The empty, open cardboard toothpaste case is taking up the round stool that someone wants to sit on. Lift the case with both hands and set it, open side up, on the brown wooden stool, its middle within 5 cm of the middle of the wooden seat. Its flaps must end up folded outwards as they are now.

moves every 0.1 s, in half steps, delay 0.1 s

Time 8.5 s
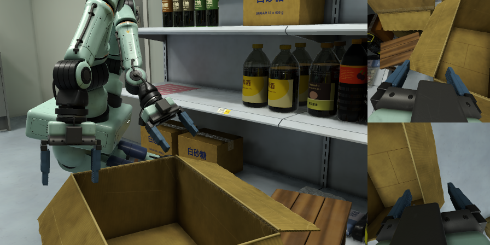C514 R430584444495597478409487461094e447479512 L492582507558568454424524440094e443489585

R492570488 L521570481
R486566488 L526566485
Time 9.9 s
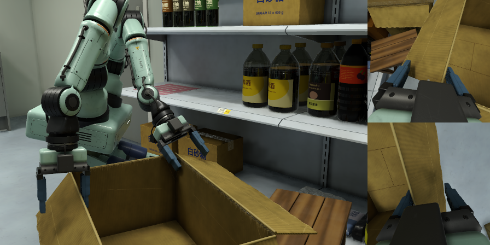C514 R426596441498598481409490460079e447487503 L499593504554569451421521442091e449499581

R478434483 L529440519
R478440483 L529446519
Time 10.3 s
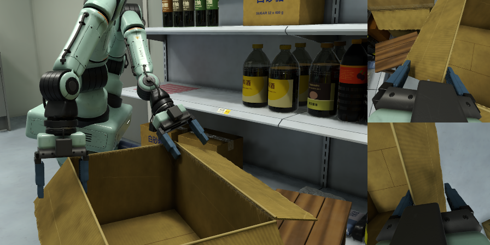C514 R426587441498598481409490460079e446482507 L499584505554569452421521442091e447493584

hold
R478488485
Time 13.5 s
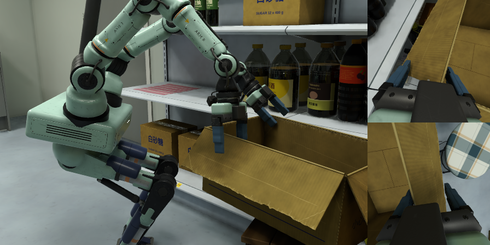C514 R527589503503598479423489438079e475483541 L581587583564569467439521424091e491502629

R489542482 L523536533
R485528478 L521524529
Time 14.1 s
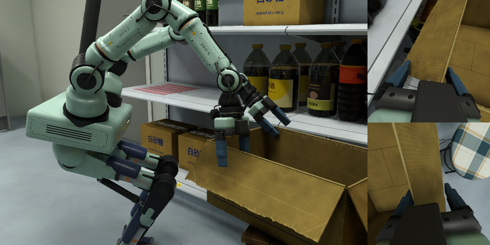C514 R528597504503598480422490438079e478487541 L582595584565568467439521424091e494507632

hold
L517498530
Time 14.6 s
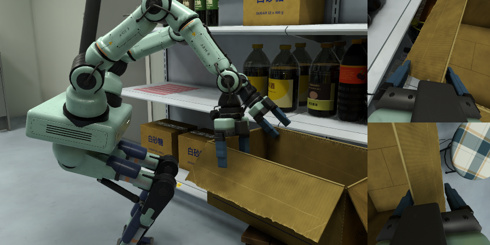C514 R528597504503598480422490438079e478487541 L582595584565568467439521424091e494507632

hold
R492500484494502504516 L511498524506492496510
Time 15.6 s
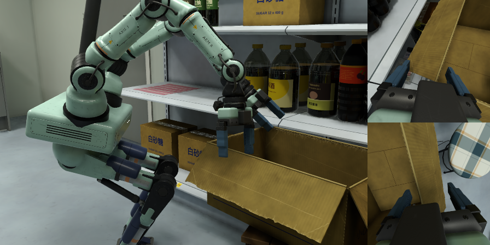C514 R530589507501597477422486439094e477485543 L576586585568568471442524422094e490499632

R457404527 L435404528
R443414530 L427414530
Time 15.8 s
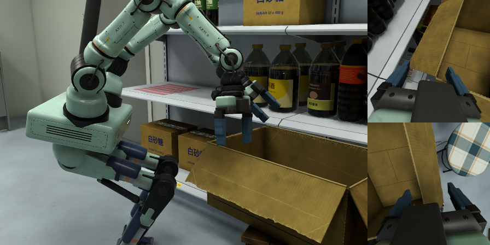C514 R527578509501597477422487439094e469477544 L570576587568567471442524422094e483487635

R437426530 L427426530
R441446526 L435446524
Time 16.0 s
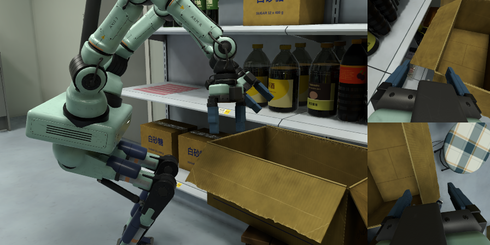C514 R523573511501597477422487439094e466474544 L566571589568567471442524422094e480483637

R451462521 L449462519e455456519
R468480513 L466480511e472474509
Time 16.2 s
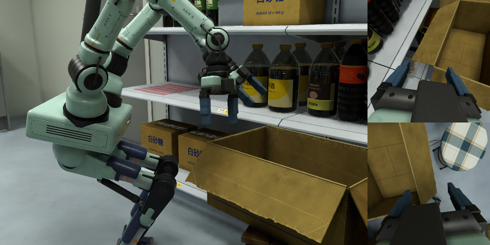C514 R518568513501597477422487439094e459469542 L560566591568567471442524422094e475478640

hold
hold
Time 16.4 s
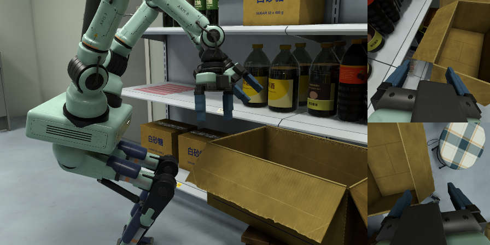C514 R515567514501597477422487439094e454467540 L557564592568568471442524422094e472475641

hold
hold
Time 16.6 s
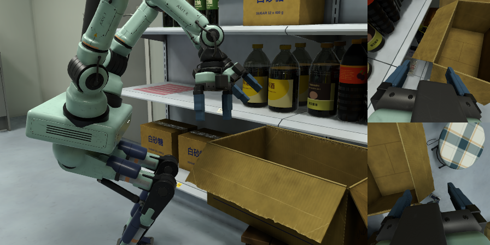C514 R515567515501597477422486439094e454467540 L557564593568568471442524422094e472474642

hold
hold
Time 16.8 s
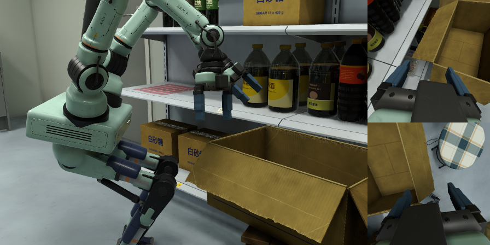C514 R515567515501597477422486439094e454467540 L557564592568568471442524422094e472474642

hold
hold
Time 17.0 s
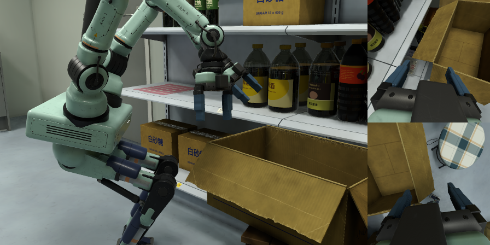C514 R515567515501597477422486439094e454467540 L557564592568568471442524422094e472474642

hold
hold
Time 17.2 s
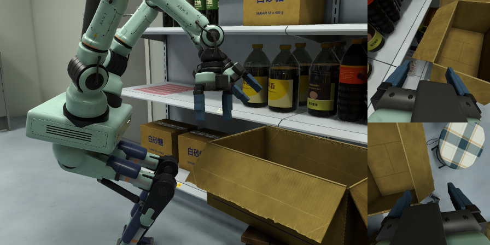C514 R515567515501597477422486439094e454467540 L557564592568568471442524422094e472474642

done
